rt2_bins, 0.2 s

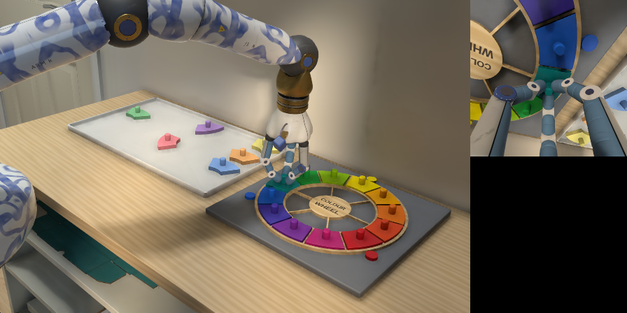R 620 -282 43, 1 4 -100, 9 99 4, 10, tips 0 -13 146, 11 6 145, -11 6 146. Base. Camera -145 -821 543, 67 59 -44, 67 -74 3

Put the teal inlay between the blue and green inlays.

0 128 129 126 119 126 128 234 128 125 129 130 129 129 125 130 129 128 128 128
